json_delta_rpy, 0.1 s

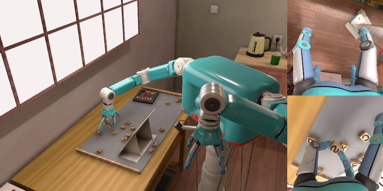R 413 -520 70, 3 -2 -100, -41 91 -3, 22, tips 0 -19 123, 96 0 108, 0 17 123, -98 0 106. L 464 318 462, 0 0 -100, 0 -100 0, 126, tips 0 73 123, 73 0 123, 0 -73 123, -73 0 123. Base. Camera 957 747 1043, -47 -73 -49, -84 54 -2

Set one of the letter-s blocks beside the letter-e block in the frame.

{"right": {"position": {"x": -22.7, "y": -15.0, "z": 0.6}, "rotation": {"roll": -0.1, "pitch": -0.4, "yaw": -10.2}, "grip": 0.06}}
